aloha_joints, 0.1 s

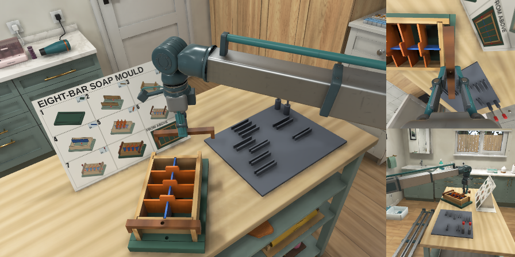R joints 56 96 230 228 0 -96 -23, 562 -756 161, 0 0 -100, -54 -84 0, 17. Torso joints 618. Base. Camera 810 -191 657, -35 -70 -63, -85 52 -10
[0.975, 1.681, 0.230, 0.228, 0.000, -1.681, -0.407, 0.18, 0.618, 0.000, 0.000, 0.000]

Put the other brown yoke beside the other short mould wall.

[0.953, 1.654, 0.241, 0.239, 0.001, -1.651, -0.334, 0.00, 0.618, 0.000, 0.000, 0.000]
